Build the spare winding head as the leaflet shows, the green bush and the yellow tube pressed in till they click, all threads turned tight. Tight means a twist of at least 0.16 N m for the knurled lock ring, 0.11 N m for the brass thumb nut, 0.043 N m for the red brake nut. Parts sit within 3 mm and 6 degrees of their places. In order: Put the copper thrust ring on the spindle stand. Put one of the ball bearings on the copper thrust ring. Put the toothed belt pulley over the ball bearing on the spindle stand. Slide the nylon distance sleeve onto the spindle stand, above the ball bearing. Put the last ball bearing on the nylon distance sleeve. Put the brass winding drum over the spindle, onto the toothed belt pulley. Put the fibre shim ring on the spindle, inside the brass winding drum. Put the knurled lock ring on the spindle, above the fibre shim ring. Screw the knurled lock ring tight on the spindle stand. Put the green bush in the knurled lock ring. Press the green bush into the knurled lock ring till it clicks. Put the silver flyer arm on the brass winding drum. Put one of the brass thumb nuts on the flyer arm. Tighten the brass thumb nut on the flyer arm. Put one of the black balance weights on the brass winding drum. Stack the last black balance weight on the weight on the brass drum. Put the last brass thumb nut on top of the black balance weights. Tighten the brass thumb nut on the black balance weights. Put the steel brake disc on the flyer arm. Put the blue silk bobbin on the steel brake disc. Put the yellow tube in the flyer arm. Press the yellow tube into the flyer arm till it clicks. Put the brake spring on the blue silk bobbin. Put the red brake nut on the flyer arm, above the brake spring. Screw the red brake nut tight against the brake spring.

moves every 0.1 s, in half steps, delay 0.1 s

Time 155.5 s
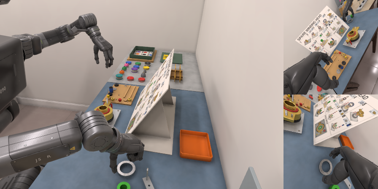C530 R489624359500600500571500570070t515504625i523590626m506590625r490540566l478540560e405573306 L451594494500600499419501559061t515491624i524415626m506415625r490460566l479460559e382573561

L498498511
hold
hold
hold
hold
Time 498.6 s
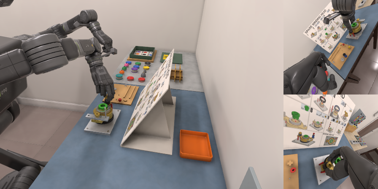C530 R464611437499600500557500418023t515528624i523566625m507565625r490540563l479539556e432546383 L449591513501600500419500558018t516477607i517430608m506456574r490460566l478461559e369574564

Rt500501500r500500502l500500502
hold
hold
R498498498500478500500e507514482
R497496496500452500500
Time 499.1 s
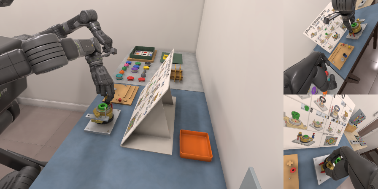C530 R464611437500600500558500418022t515529624i523565626m507565625r490540566l478539559e432546383 L449591513501600500419500558018t516477607i517430608m506456574r490460566l478461559e369574564

R497498496502426500500e504490442
R497496496502412500500e499492429
R495498497500402500500
R497498496502402500500
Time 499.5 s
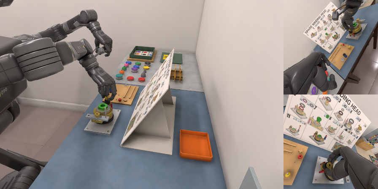C530 R464611437499600500592501460022t515529624i523565626m507565625r490540566l478539559e433546372 L449591513501600500419500558018t516477607i517430608m506456574r490460566l478461559e369574564

R497496496502404500500
R497498496502406500500t500501500i500498500m500498500e490516414
R497498496500418498500t500505499i500496499m499497499r500500499
R497496496500436498500t500501500i500498500m500498500r500501500
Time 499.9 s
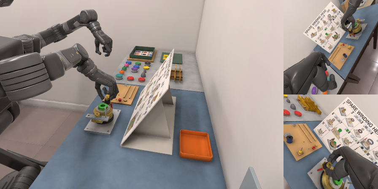C530 R464611437500600500597500526020t515529624i523564626m507564625r490540566l478539559e432549353 L449591513501600500419500558018t516477607i517430608m506456574r490460566l478461559e369574564

R498498498502462500500r500500501
Rr500500501
hold
R498498498
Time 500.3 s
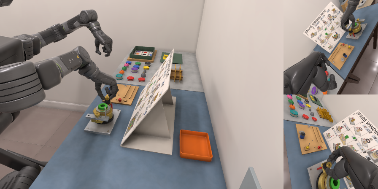C530 R464611437500600501588500548018t515530624i523563626m507563625r490540567l478539559e431552346 L449591513501600500419500558018t516477607i517430608m506456574r490460566l478461559e368573564

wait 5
Rt500504500i500494500m500495500
R498500498
R498500498498502500500t500504500i500499499m500499500
Rt501505498i499495498m499497498r500500499
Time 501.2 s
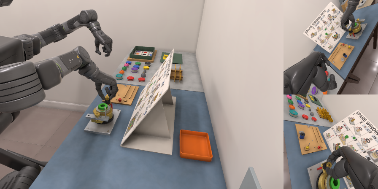C530 R464611437500600501588500547014t515532624i524561627m507561626r490540567l478539559e431552346 L449591513501600500419500558018t516477607i517430608m506456574r490460566l478461559e368573564

Rt502515495i499490496m499492496r500500497l501501498
Rt503523491i498485495m499487494
R498498498502502500500t503525490i497484495m499487494r500500497l501500497
R498498498502504500500r500500497l500500498
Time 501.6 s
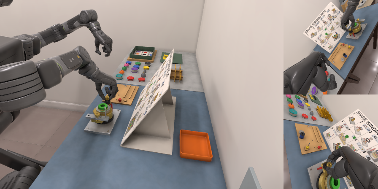C530 R464611437500600500588500547011t514534624i525560625m506560625r490540564l479540558e431552347 L449591513501600500419500558018t516477607i517430608m506456574r490460566l478461559e368573564

R498498498500516500500i497486495r500500497l500500498
R500498498500528500500t505524490r500500497l500500498
R500498498500536500500t506524490m500487494r500500497l501501498
R497498496500538500500
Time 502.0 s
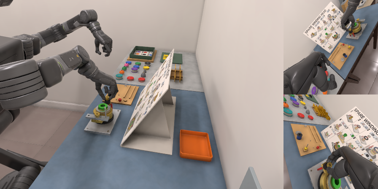C530 R463611437500600500593500537010t512534624i524559626m505560625r490540561l479540555e431551349 L449591513501600500419500558018t516477607i517430608m506456574r490460566l478461559e368573564

R497498496500536500500t508525490r500501497l500501498e502482534
R497498496500536500500
R498498498500536500500
R498498498498536500500i496486494r499501499l500501499
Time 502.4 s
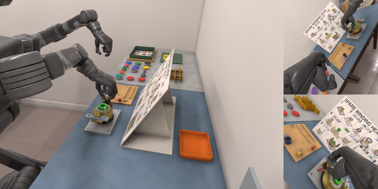C530 R464611437500600501599500512009t513535624i525559626m505559625r490541557l479541552e432549355 L449591513501600500419500558018t516477607i517430608m506456574r490460566l478461559e368573564

R498498498498536500500
R497498496500536500500
R497498496500536500500r500501499l500500499
R497498496500536500500
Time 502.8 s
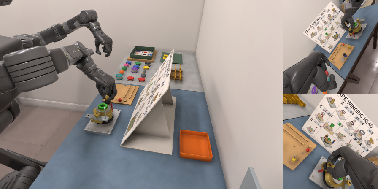C530 R464611437500600500599500487009t513535623i524557625m505560625r490542557l478542552e433548362 L449591513501600500419500558018t516477607i517430608m506456574r490460566l478461559e368573564

R497498496500536500500
R497498496500536500500t510523490i497488495m500486493r500501500e501496536
R497498496500528500500
R497498494498518500500
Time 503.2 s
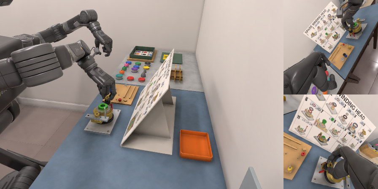C530 R464611438500600501593500462008t510536623i524556625m505561625r490543556l478542551e434548368 L449591513501600500419500558018t516477607i517430608m506456574r490460566l478461559e368573564

R498498498500496500500t513523491m500484493 L497496496
hold
R497498496
hold
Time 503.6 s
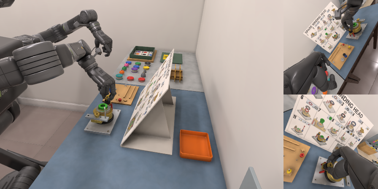C530 R464611438501600500592499460008t511535623i523556625m505561625r490543556l478542551e434548369 L449591513501600500419500558018t516477607i517430608m506456574r490460566l478461559e369574564

Rt513524490
Rt510519493i498492497m500488495
Rt503506498i499497499m500496498
Rt500499500i500501500m500501500
Rt500499500i500501500m500501500
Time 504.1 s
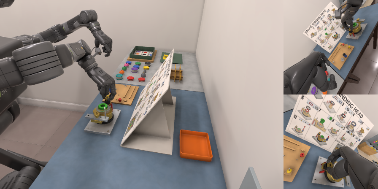C530 R464611438501600500592500460010t511535623i524557625m505562625r490543556l478542551e434548369 L449592513501600500419500558018t516477607i517430608m506456574r490460566l478461559e369574564

Rt501498500i500502500m500501500
Rt501498500i500502500m500502500
Rt500497500i499503500m500503500 L500498498
Ri499503500
Rm500500499
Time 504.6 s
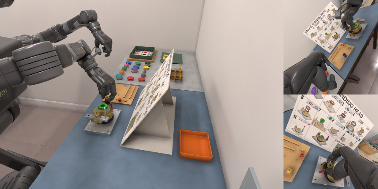C530 R464611438501600500592500460017t511531623i524561625m505565626r490543556l478542551e434548369 L449592513501600500419500558018t516477607i517430608m506456574r490460566l478461559e369574564

Ri500501499m500499500
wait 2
Ri500499500
hold
R498488498 L501498494500502500500t500503499i500496499
R498474498 L506498487500506500500
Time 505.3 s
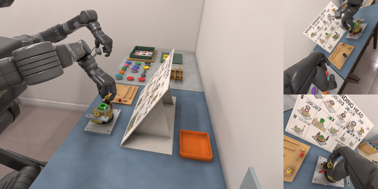C530 R464611437500600500592500460019t511530623i523563624m505565626r490543556l478542551e434548369 L449592513501600500419500558018t516477607i517430608m506456574r490460566l478461559e369574564

R497460484500496500500 L514512477500512500500t500503500
R493454463500488500500t501499500i500501500r500499502l500499501 L522536467500520500500
R490452435500478500500t503499501i500502501r500498503l500499504 L531564458500526500500
R485456409500470500500t503499501m501500500r500499503l500499503e473482387 L537582448500530500500
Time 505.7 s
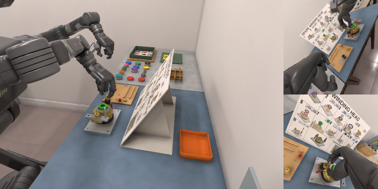C530 R463605435501600500593500463019t511530623i523562624m505565626r490543557l478541551e432545365 L452595510500600500424500565024t516480606i517426607m506456574r490460566l478461559e373575563

R482464393500464500500t503499501i500502501r500499506l501499505e461490365 L540590444500532500500
R482476390500462500500i500501500r500499505e452506360 L540588444500532498500
R482484391500462500500r500499505l500500503e442520362 L536580451500528498500
R480490392500462502500r500500502l500500502e431530368 L530570462500524498500
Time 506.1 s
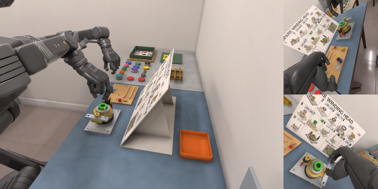C530 R460598414501600500599499486022t514528624i523565626m506565626r490541563l478540557e424543339 L460613499500600500440500580024t516480606i517426607m506456574r490460566l478461559e384582560

R480490392500462502500r500500502l501499502e417536371 L520554474500516500500
R482488390500460500500l501500501 L509536484502508498500
R481492388498460500500l501500501 L501524494502504500500
R482492390498462500500
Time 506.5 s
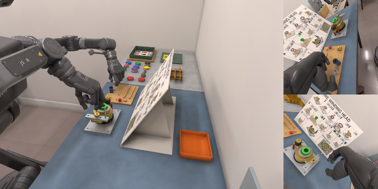C530 R456596392500600501599500514022t515528625i523565625m506565626r490540566l479539559e407550312 L465626493500600500451500587024t516480606i517426607m506456574r490460566l478461559e390587556

R482492391500462500500
R484490393500462500500
R484492403498466500500
R487494419498470500500
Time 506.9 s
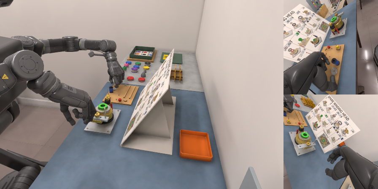C530 R452594370500600501592500540022t515528625i524565625m506565626r490540566l479539559e386562296 L465627493500600501451500587024t516480606i517426607m506456574r490460566l478461559e391588556

R489494439498478500500
R492494457500484500500
R495496474500490500500 L498498500
hold
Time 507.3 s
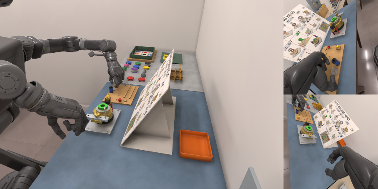C530 R450593357500600500584500555022t515528625i524565625m506565626r490540566l479539559e375567292 L465627493500600501451500587024t516480606i517426607m506456574r490460566l478461559e391588556

hold
hold
hold
hold
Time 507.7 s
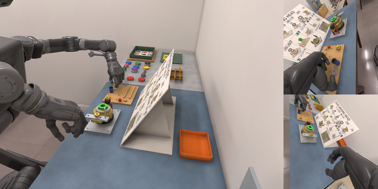C530 R450593355500600500583500557022t515528625i524565625m506565626r490540566l479539559e374567292 L465627493500600501451500587024t516480606i517426607m506456574r490460566l478461559e391588556

R498498502 L498498502
hold
hold
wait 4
L498504500
